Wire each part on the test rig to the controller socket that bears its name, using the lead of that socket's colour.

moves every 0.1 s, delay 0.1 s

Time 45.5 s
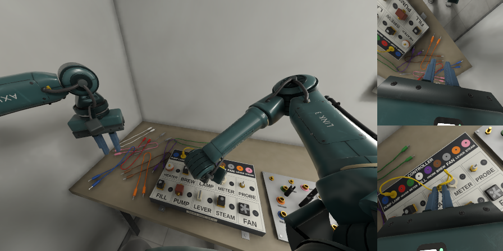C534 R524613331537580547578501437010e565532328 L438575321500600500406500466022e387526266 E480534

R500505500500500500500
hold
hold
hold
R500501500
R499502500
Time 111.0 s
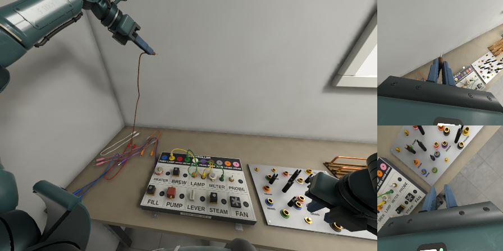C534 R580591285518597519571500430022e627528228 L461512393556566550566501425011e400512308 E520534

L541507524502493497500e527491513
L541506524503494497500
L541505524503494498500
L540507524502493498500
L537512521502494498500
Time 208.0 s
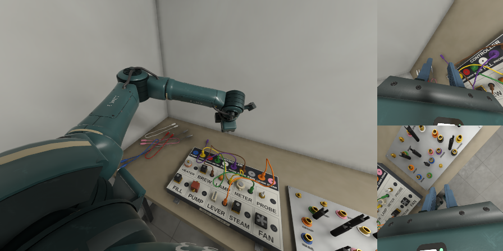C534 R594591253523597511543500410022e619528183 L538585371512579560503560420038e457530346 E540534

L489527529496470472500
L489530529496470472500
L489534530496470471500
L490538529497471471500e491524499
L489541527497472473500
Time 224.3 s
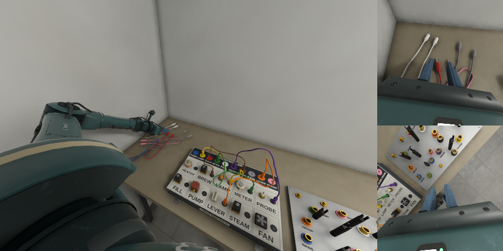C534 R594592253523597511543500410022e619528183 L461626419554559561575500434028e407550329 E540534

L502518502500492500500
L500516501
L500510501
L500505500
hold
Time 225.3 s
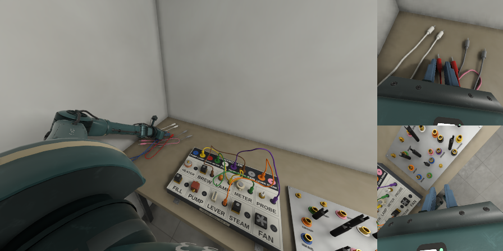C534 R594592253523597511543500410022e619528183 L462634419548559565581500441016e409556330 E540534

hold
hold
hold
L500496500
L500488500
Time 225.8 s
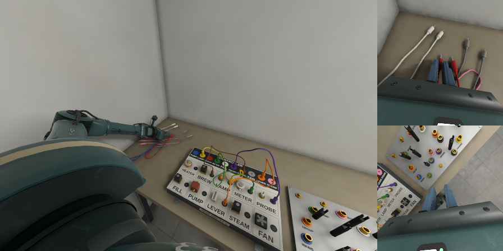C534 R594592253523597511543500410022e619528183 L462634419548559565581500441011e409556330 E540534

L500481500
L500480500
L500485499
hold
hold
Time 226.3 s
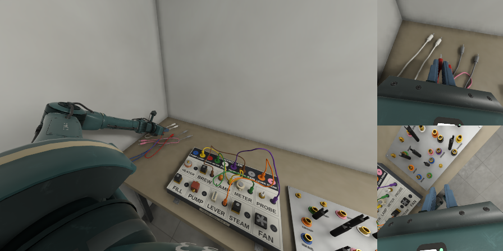C534 R594592253523597511543500410022e619528183 L462625419548559566581500441011e407550329 E540534

L500500500
hold
hold
hold
hold
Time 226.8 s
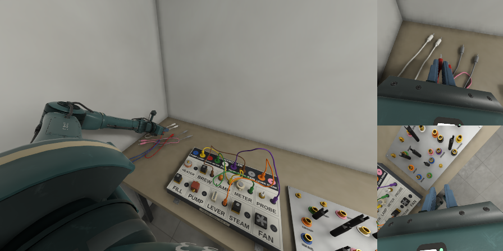C534 R594592253523597511543500410022e619528183 L462625419548559565581500441011e407549329 E540534

hold
L506493502500502498500
L514484505501504496500
L525472507503507494500
L533461508505511492500
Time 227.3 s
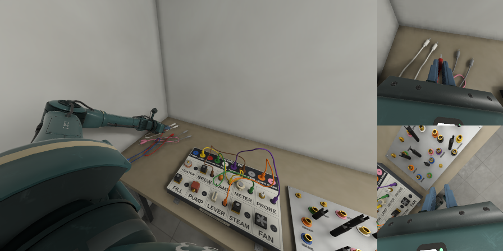C534 R594592253523597511543500410022e619528183 L465622420551557564579498439011e408548330 E540534

L536452508505513490500
L537448506505514490500
L536445502505515491500
L533444498505515493500
L529443495504515495500
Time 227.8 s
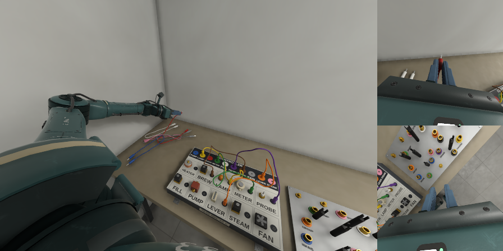C534 R594592253523597511543500410022e619528183 L484596424574541554561493421011e411545332 E540534

L526443492503516496500
L521443489503516498500e508484504
L517442487503516499500
L512442484502515502500
L506444482501514505500
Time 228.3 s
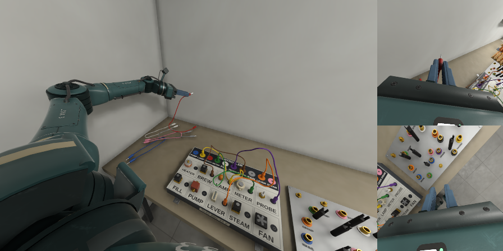C534 R594591253523597511543500410022e619528183 L498561418590533529532496405011e415538335 E540534

L498445480501512507500
L492445479500511509500
L484447478500508512500
L478450478499505513500
L471454479498501514500
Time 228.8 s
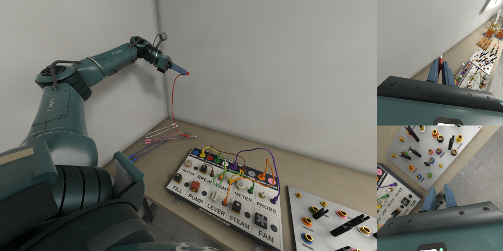C534 R594591253523597511543500410022e619528183 L495534408588546513514500401011e417527334 E540534

L467457480498499514500
L465462480498497513500
L466467481497495512500
L473476486498495509500
L483485491498497505500
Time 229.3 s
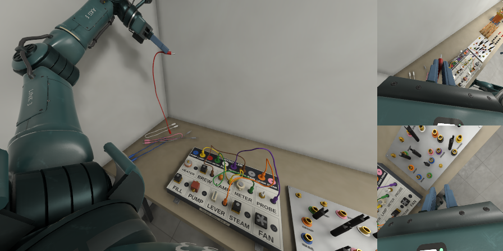C534 R594591253523597511543500410022e619528183 L477511397573567513518500402011e417516330 E540534

L492494496499499503500
L498498499
L501500500500500500500
hold
hold
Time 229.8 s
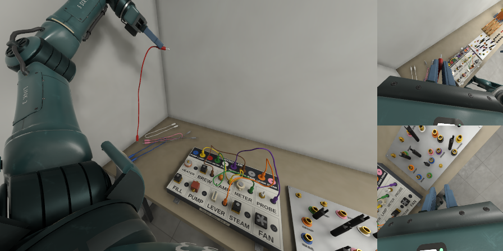C534 R594591253523597511543500410022e619528183 L472507394569571514521500402011e417513328 E540534

hold
hold
hold
hold
hold
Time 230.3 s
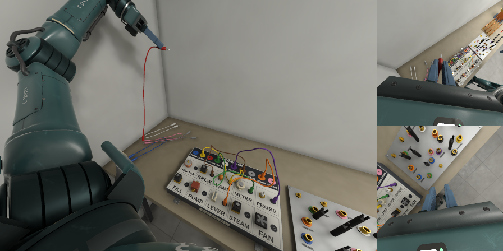C534 R594591253523597511543500410022e619528183 L472507394569571514521500402011e417513328 E540534

hold
hold
hold
hold
hold
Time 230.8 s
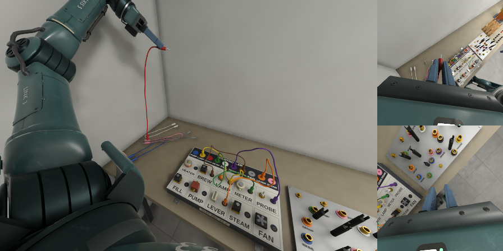C534 R594591253523597511543500410022e619528183 L472507394569571514521500402011e417513328 E540534

hold
hold
hold
hold
hold
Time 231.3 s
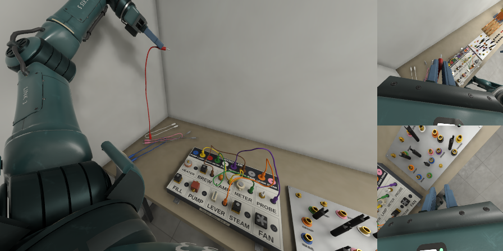C534 R594591253523597511543500410022e619528183 L472507394569571514521500402011e417513328 E540534

hold
hold
hold
hold
hold
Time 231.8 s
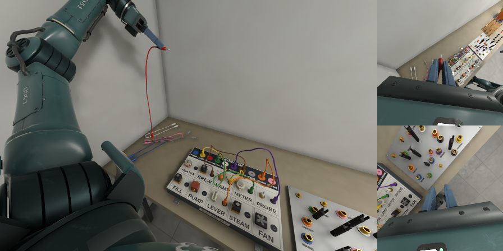C534 R594591253523597511543500410022e619528183 L472507394569571514521500402011e417513328 E540534

hold
hold
hold
hold
hold
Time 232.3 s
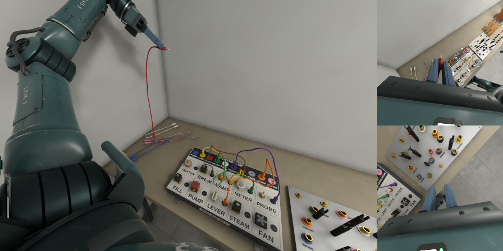C534 R594591253523597511543500410022e619528183 L472507394569571514521500402011e417513328 E540534

hold
hold
hold
hold
hold
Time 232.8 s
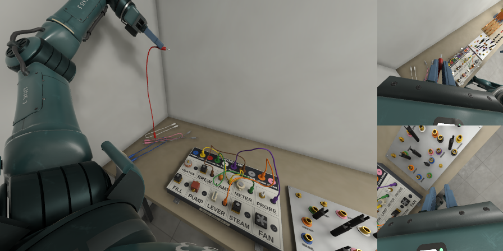C534 R594591253523597511543500410022e619528183 L472507394569571514521500402011e417513328 E540534

hold
hold
hold
hold
hold
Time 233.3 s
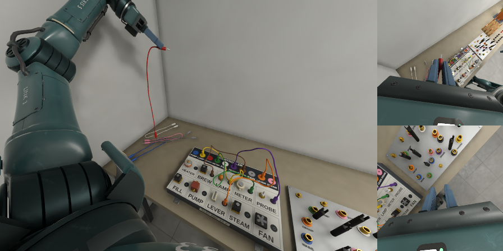C534 R594591253523597511543500410022e619528183 L472507394569571514521500402011e417513328 E540534

hold
hold
hold
hold
hold
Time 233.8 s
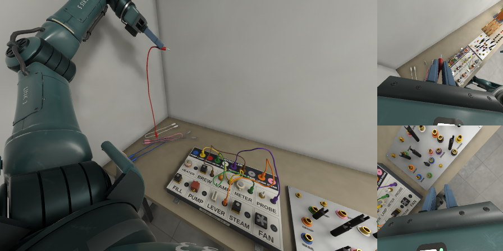C534 R594591253523597511543500410022e619528183 L472507394569571514521500402011e417513328 E540534

hold
hold
hold
hold
hold
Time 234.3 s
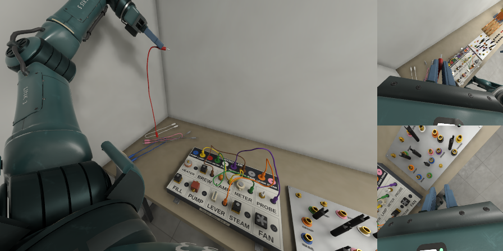C534 R594591253523597511543500410022e619528183 L472507394569571514521500402011e417513328 E540534

hold
hold
hold
L506500503501499499500
L514502506501498497500
L526504511502496495500
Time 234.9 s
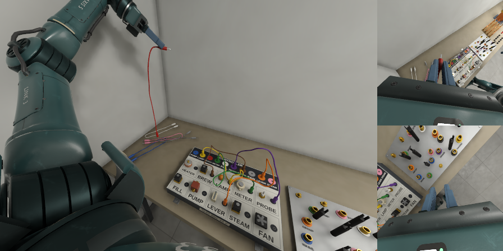C534 R594591253523597511543500410022e619528183 L474507395570570516522500402011e417513329 E540534

L535505515503494493500
L540505517503494492500
L540505517503494491500
L541505517504493491500
L540505517504493492500
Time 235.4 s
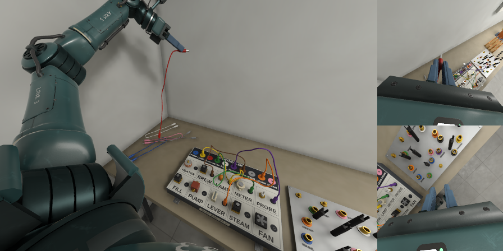C534 R594591253523597511543500410022e619528183 L494510403577559526532501405011e420516331 E540534

L539505517504493492500
L539505517504494491500
L539504516504494492500
L537504516503494492500e517496506
L538504516503494492500
